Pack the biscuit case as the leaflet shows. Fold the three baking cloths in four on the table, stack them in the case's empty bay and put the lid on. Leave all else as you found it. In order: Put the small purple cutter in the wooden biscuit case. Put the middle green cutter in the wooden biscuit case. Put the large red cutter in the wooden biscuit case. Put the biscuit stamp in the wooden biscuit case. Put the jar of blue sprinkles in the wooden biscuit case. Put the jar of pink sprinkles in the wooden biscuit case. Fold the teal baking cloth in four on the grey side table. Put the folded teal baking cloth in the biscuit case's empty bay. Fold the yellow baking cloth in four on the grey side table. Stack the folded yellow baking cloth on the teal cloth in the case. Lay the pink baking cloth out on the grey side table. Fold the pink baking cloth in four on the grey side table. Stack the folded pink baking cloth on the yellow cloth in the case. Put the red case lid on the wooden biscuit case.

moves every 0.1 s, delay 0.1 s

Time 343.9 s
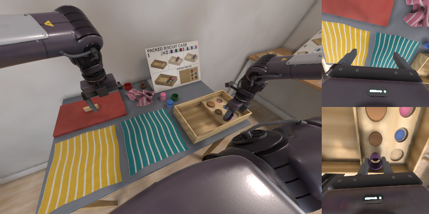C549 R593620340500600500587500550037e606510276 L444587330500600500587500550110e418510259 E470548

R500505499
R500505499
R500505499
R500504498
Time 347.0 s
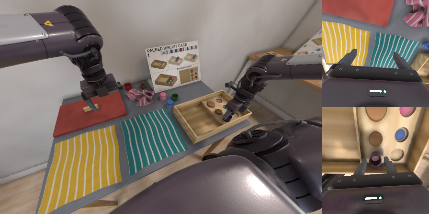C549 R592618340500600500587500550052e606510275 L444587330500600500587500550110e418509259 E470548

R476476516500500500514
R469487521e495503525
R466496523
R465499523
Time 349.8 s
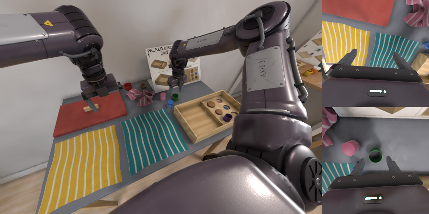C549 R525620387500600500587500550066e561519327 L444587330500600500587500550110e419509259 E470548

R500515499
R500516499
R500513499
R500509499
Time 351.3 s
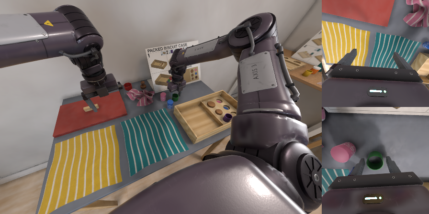C549 R525630388500600500587500550063e561524329 L444587330500600500587500550110e419509259 E470548

hold
R500499498500500500497
hold
R500498499501500500497
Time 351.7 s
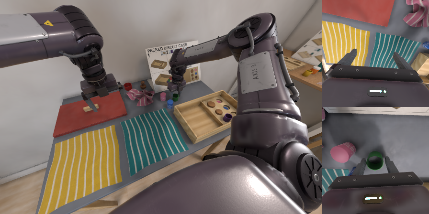C549 R525630388500600500587500550057e560524329 L444587330500600500587500550110e419509259 E470548

hold
R499499498500500500497
hold
R500499499500500500497
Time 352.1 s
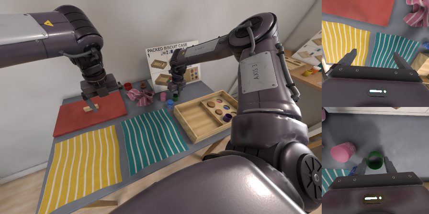C549 R525630388500600500587500550051e561524329 L444587330500600500587500550110e419509259 E470548

hold
R500499498500500500497
hold
R500499498500500500497
R500499499
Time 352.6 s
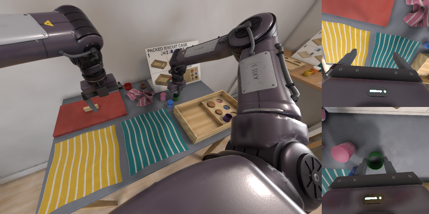C549 R525630388500600500587500550047e561524329 L444587330500600500587500550110e419509259 E470548

hold
R500499499500500500497
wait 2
R500492498
R500484498
R499473498
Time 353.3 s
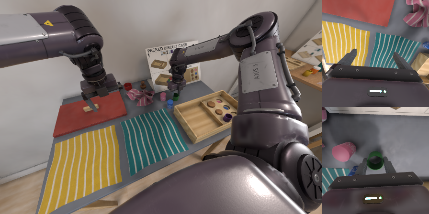C549 R525628388500600500587500550047e561523329 L444587330500600500587500550110e419509259 E470548

R501463498
R504458496
R510460492
R522470486e522492488
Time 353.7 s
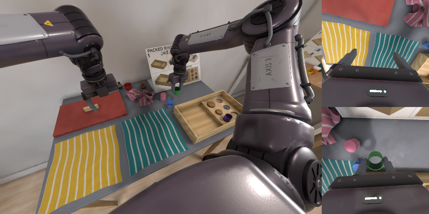C549 R526614387500600500587500550047e563516325 L444587330500600500587500550110e419509259 E470548

R533482481e533499487
R538492478
R538497478e531499483
R538499477e530500481
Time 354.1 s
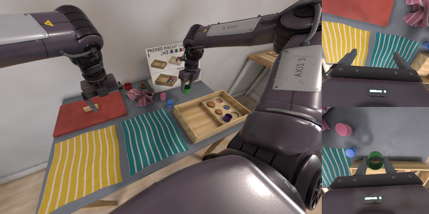C549 R540606379499600500587500550047e577514318 L444587330500600500587500550110e419509259 E470548

R538499477
R538499477e529505478
R539499477e523499476
R539499477e520496474
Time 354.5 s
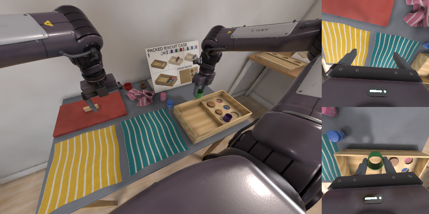C549 R557606370499600500587501550047e592515308 L444587330500600500587500550110e419509259 E470548

R538498477e520498474
R538498476e518500474
R538500477e515499473
R538504477e512498474
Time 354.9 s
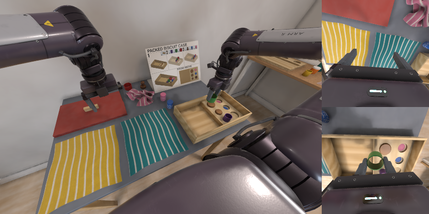C549 R574606360499600500586501550047e602515295 L444587330500600500587500550110e418509259 E470548

R535508479e509497478
R524518485
R512525492
R504522496
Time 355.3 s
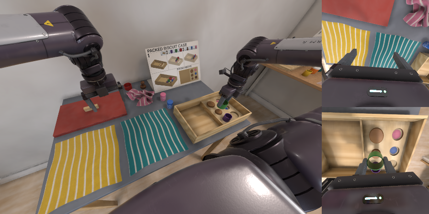C549 R586612353499600500586501550047e606514286 L444587330500600500587500550110e418510260 E470548

R500513498
R499505498
hold
hold
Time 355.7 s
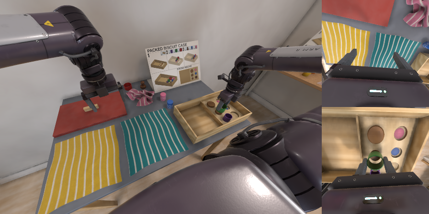C549 R587617353500600500587500550047e607517287 L444587330500600500587500550110e418509259 E470548

hold
R500501499
R500504499
R500507499
